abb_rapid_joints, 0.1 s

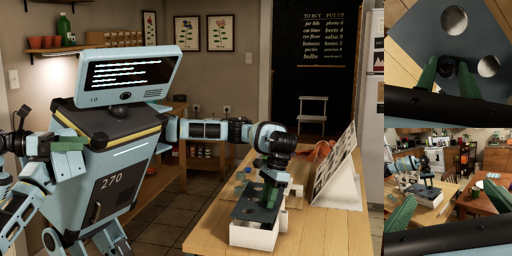R joints 39 54 63 144 -64 78 3, 294 -316 416, 72 69 -7, 69 -71 15, 110. L joints 114 33 -80 74 -80 96 -86, 578 197 126, -15 -19 -97, -79 61 0, 33. Torso joints 409. Base. Camera 1106 -968 703, -56 79 -24, 82 57 -2
T_ROB_R: MoveAbsJ [39.2,53.6,62.8,143.7,-64.4,77.5,3.0], vmax, fine, tool0;
T_ROB_R: g_MoveTo 110.0;
T_ROB_L: MoveAbsJ [113.6,33.5,-80.5,74.0,-80.1,96.3,-85.7], vmax, fine, tool0;
T_ROB_L: g_MoveTo 33.3;
Set_torso [409.1];
Set_base [0.0,0.0,0.0];

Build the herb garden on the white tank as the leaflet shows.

T_ROB_L: MoveAbsJ [113.6,33.4,-80.5,73.9,-80.1,96.4,-85.7], vmax, fine, tool0;
T_ROB_L: g_MoveTo 0.1;
Set_base [0.1,-0.1,0.0];
